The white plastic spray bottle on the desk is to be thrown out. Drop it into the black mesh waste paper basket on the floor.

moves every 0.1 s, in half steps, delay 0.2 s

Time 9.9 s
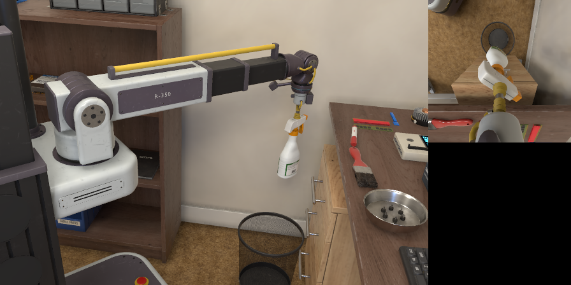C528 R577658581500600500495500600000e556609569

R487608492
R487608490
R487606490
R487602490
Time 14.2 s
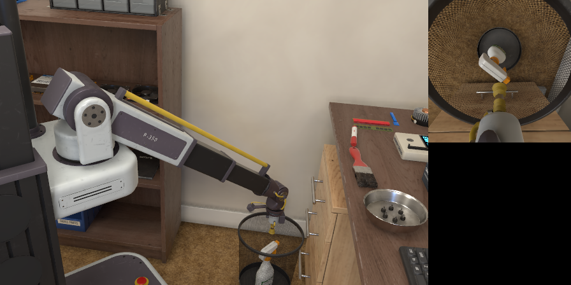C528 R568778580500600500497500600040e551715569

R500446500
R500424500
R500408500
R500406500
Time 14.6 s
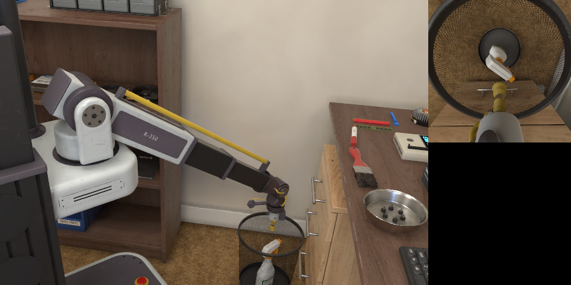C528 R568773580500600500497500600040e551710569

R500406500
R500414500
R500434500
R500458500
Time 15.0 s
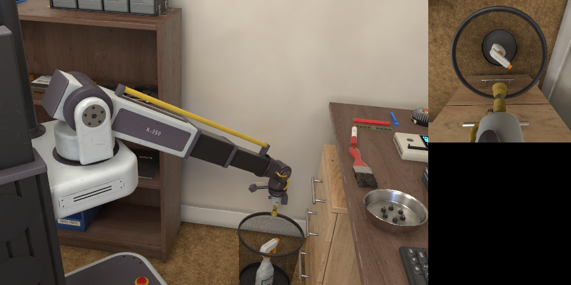C528 R568754580500600500497500600040e550693568

R500478500
hold
hold
hold
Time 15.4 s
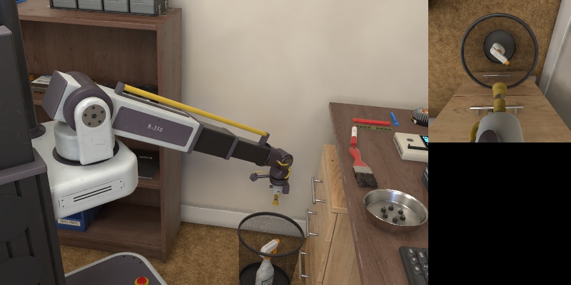C528 R568744580500600500497500600040e549684568

hold
hold
hold
hold
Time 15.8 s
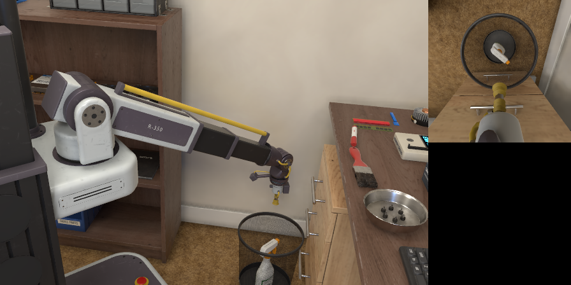C528 R568744580500600500497500600040e549684568

hold
hold
hold
hold
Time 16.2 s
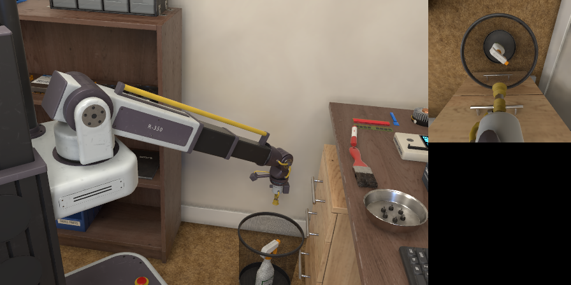C528 R568744580500600500497500600040e549684568

hold
hold
hold
hold
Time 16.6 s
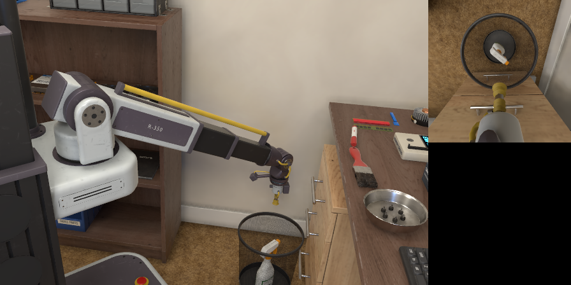C528 R568744580500600500497500600040e549684568

hold
hold
hold
hold
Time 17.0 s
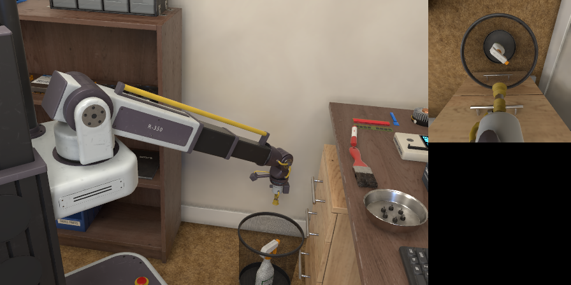C528 R568744580500600500497500600040e549684568

hold
hold
hold
hold
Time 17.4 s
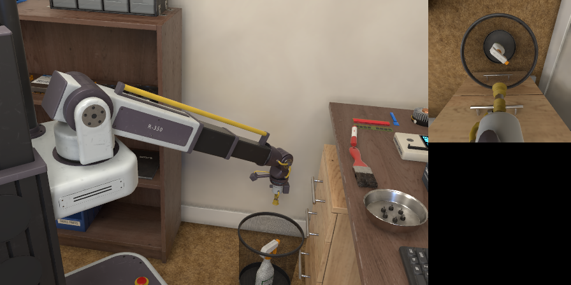C528 R568744580500600500497500600040e549684568

done
